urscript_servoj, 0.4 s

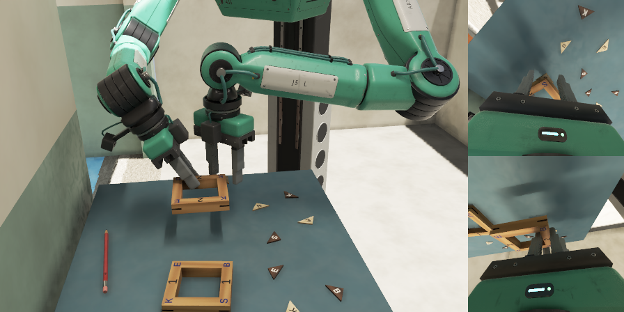R joints 52 -9 -58 52 -112 89 96, 567 181 88, -35 35 -87, -72 -70 1, 17. L joints 33 38 -48 108 49 -101 49, 516 221 92, 1 1 -100, 1 100 1, 50. Torso joints 770. Camera 1088 721 492, -69 -58 -43, -63 78 -3
servoj([0.9088, -0.1649, -1.0098, 0.9106, -1.9610, 1.5492, 1.6678]) # right
rq_move(217) # right
servoj([0.5824, 0.6660, -0.8384, 1.8818, 0.8574, -1.7576, 0.8506]) # left
rq_move(140) # left
set_torso([0.770])

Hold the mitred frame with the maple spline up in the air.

servoj([0.8789, -0.1884, -0.9974, 0.8318, -1.9980, 1.5090, 1.6032]) # right
rq_move(255) # right
servoj([0.5760, 0.7387, -0.8425, 2.0576, 0.9200, -1.8132, 0.9609]) # left
set_torso([0.771])
